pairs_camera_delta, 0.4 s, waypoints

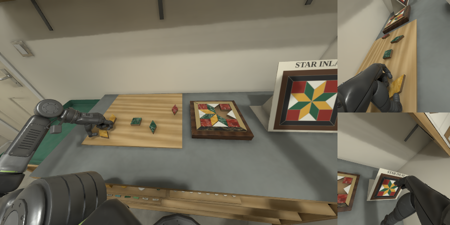R 413 -163 229, 8 75 66, 58 -57 58, 96, tips 15 -12 123, 21 106 124, 4 106 125, -13 107 122, -28 104 102. L -330 102 570, 8 74 66, -86 39 -33, 27, tips 16 -17 107, 16 -76 108, 7 -43 74, -10 -40 66, -22 -39 59. Base. Head 36 35. Camera 1291, -8 -75 -66

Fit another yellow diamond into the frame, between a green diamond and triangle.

R: position x=+0 y=+0 z=+0 rotation rx=+0.2 ry=+0.0 rz=+0.0 | L: position x=+1 y=+10 z=+6 rotation rx=-0.5 ry=-0.4 rz=-0.3 grip=+1 thumb thumb_x=+0 thumb_y=+0 thumb_z=+0 index index_x=+0 index_y=+0 index_z=+0 middle middle_x=+0 middle_y=+0 middle_z=-1 ring ring_x=+0 ring_y=+0 ring_z=+0 little little_x=+0 little_y=+0 little_z=+0 | base forward=+0 left=+0 turn_left=+0.0
